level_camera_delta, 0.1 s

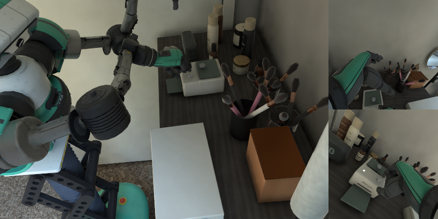R -3 659 793, 38 92 7, 91 -38 18, 20, tips 15 22 125, 15 71 125, 6 43 74, -10 40 66, -22 39 60. L 46 404 824, 31 60 -74, -95 22 -22, 96, tips 15 12 123, 21 -106 124, 4 -106 125, -13 -107 122, -28 -104 102. Camera 756, -8 73 68, 99 10 0

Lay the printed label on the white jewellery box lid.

R499496500500500500499t500500500i500500501m500500501r500500500l500500500 L500500500t500500500
